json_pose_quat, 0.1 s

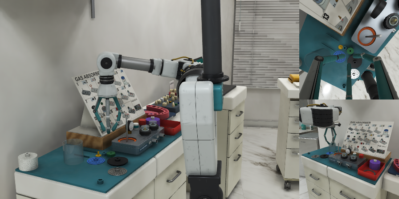R 442 -436 136, 0 0 -100, -98 22 0, 30, tips 0 -21 199, 18 11 199, -19 10 200. Base. Camera -52 1100 665, 20 -95 -24, -98 -20 -1
{"arm": {"position": [0.442, -0.436, 0.136], "rotation": [0.001, 0.624, -0.782, 0.000], "gripper": 0.030, "thumb": [0.000, -0.021, 0.199], "index": [0.018, 0.011, 0.199], "middle": [-0.019, 0.010, 0.200]}, "base": [0.000, 0.000, 0.000]}

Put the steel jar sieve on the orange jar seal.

{"arm": {"position": [0.420, -0.383, 0.107], "rotation": [-0.001, 0.624, -0.781, -0.003], "middle": [-0.019, 0.010, 0.199]}}
